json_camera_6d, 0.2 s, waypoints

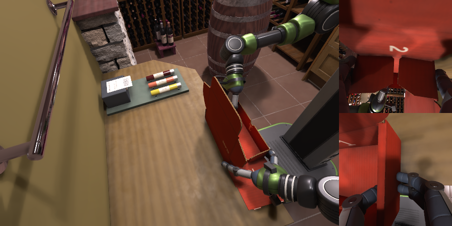R 223 -12 690, -14 86 49, -28 -51 82, 6, tips 0 -13 143, 12 10 145, -12 10 144. L 258 151 560, -10 -20 97, -97 25 -5, 126, tips 0 77 143, 12 -75 145, -12 -77 145. Base. Camera 1410, -12 -61 -78
{"right": {"position": [0.223, -0.012, 0.690], "rotation": [-0.951, 0.025, -0.309, -0.279, -0.508, 0.815], "gripper": 0.006, "thumb": [0.000, -0.013, 0.143], "index": [0.012, 0.010, 0.145], "middle": [-0.012, 0.010, 0.144]}, "left": {"position": [0.258, 0.151, 0.560], "rotation": [0.231, 0.947, 0.221, -0.968, 0.248, -0.048], "gripper": 0.126, "thumb": [0.000, 0.077, 0.143], "index": [0.012, -0.075, 0.145], "middle": [-0.012, -0.077, 0.145]}, "base": [0.000, 0.000, 0.000]}

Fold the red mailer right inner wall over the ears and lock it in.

{"right": {"position": [0.224, -0.012, 0.691], "rotation": [-0.950, 0.028, -0.310, -0.272, -0.557, 0.784], "gripper": 0.000, "thumb": [0.000, -0.009, 0.142], "index": [0.012, 0.006, 0.144], "middle": [-0.012, 0.005, 0.143]}, "left": {"position": [0.259, 0.152, 0.562], "rotation": [0.232, 0.948, 0.219, -0.968, 0.248, -0.048], "gripper": 0.126, "thumb": [0.000, 0.080, 0.143], "index": [0.012, -0.078, 0.145], "middle": [-0.012, -0.081, 0.143]}, "base": [0.000, 0.000, 0.000]}
